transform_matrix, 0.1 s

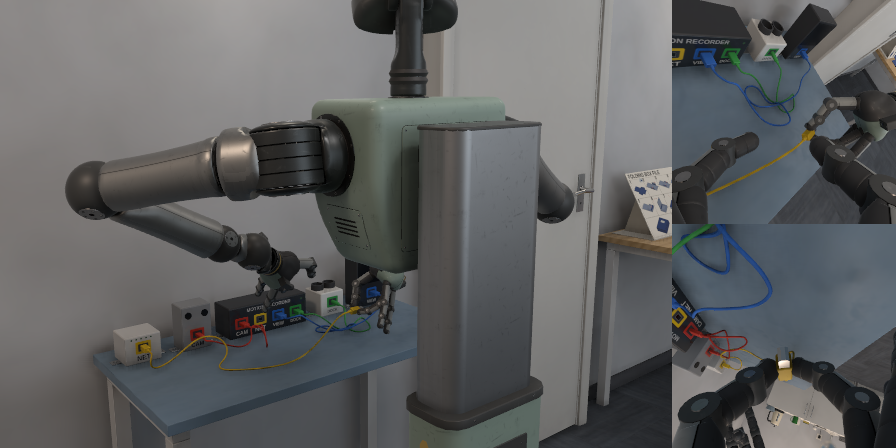R 470 -220 883, 22 66 -72, -91 -14 -40, 7, tips 0 -13 144, 23 89 140, 0 12 146, -23 89 140. L 486 -55 977, 42 -76 -49, -54 -65 53, 41, tips 0 30 144, 23 -103 129, 0 -28 146, -23 -103 129. Base. Camera -818 795 1423, 79 -58 -20, -59 -80 -1
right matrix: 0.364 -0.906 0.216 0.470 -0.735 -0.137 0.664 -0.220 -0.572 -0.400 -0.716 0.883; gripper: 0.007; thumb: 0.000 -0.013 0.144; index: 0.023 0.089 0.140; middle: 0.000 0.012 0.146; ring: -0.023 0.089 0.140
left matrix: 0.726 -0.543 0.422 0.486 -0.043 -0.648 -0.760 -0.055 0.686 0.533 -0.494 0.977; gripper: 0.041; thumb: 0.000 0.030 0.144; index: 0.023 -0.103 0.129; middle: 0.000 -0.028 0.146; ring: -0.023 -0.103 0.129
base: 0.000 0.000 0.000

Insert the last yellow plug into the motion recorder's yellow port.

right matrix: 0.543 -0.812 0.213 0.480 -0.642 -0.238 0.729 -0.204 -0.541 -0.533 -0.651 0.896; gripper: 0.000; thumb: 0.000 0.002 0.137; index: 0.023 0.088 0.140; middle: 0.000 -0.011 0.135; ring: -0.023 0.085 0.142
left matrix: 0.726 -0.543 0.422 0.487 -0.044 -0.649 -0.759 -0.065 0.686 0.533 -0.495 0.974; thumb: 0.000 0.031 0.144; ring: -0.023 -0.102 0.130
